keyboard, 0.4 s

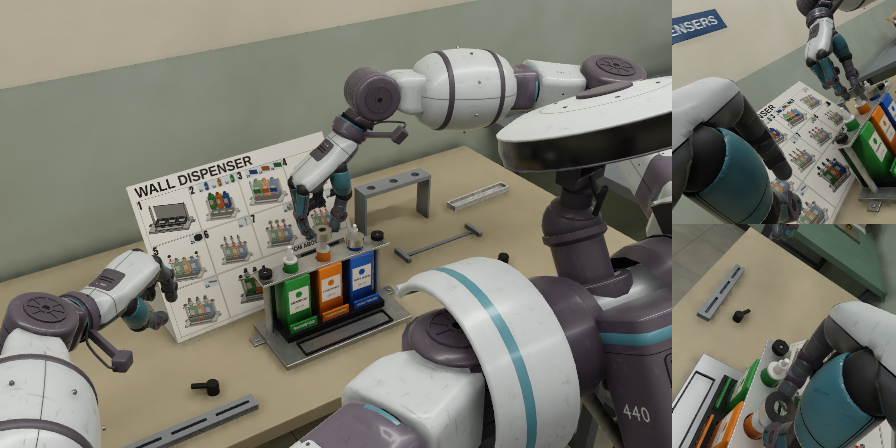R -40 670 1093, 1 100 1, -90 1 -44, 15, tips 22 34 153, 23 82 155, 8 56 78. L -272 657 854, 19 81 55, -27 58 -77, 4, tips 21 -41 153, 24 -76 155, 8 -54 93. Base. Camera 1671, -1 52 85, 100 2 0

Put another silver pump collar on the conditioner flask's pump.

R> a1 f13 x14
